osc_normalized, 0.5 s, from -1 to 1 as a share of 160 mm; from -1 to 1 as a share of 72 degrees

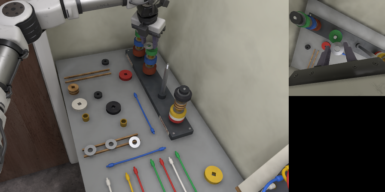R 900 50 1007, 26 3 -96, 13 -99 0, 39. Base. Camera 250 -369 1555, 57 36 -74, 61 -79 8

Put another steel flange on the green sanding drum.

[0.159, 0.024, -0.027, 0.000, 0.000, 0.000, 0.49, 0.000, 0.000, 0.000]
